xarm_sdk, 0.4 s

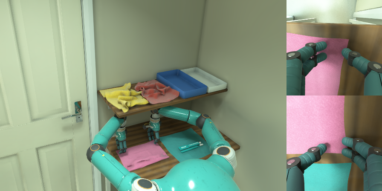R 597 -144 26, -1 1 -100, 100 -5 -1, 27, tips 0 -23 145, 12 22 146, -12 22 146. L 610 89 27, 0 0 -100, 100 -5 0, 27, tips 0 23 145, 12 -22 147, -12 -21 147. Base. Camera -562 653 1069, 76 -46 -46, -50 -86 4
right.set_servo_cartesian([597.1, -144.0, 25.6, -179.4, -0.5, 87.0])
right.set_gripper_position(184)
right.move_thumb(0.0, -22.8, 145.2)
right.move_index(11.5, 21.8, 146.3)
right.move_middle(-11.5, 21.5, 146.3)
left.set_servo_cartesian([609.8, 88.6, 26.8, -179.8, -0.3, 87.1])
left.set_gripper_position(182)
left.move_thumb(0.0, 22.6, 145.4)
left.move_index(11.5, -21.6, 146.8)
left.move_middle(-11.5, -21.4, 146.6)
base.move(0.0, 0.0, 0.0)

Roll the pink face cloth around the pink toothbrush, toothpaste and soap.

right.set_servo_cartesian([596.2, -143.7, 22.2, -179.6, -0.5, 87.0])
right.set_gripper_position(185)
right.move_thumb(0.0, -22.6, 145.2)
right.move_index(11.5, 22.4, 146.3)
right.move_middle(-11.5, 21.4, 146.4)
left.set_servo_cartesian([609.2, 87.7, 23.4, -180.1, -0.3, 87.2])
left.move_thumb(0.0, 22.9, 145.8)
left.move_index(11.5, -21.3, 147.2)
left.move_middle(-11.5, -20.8, 146.4)
base.move(0.0, 0.2, 0.0)
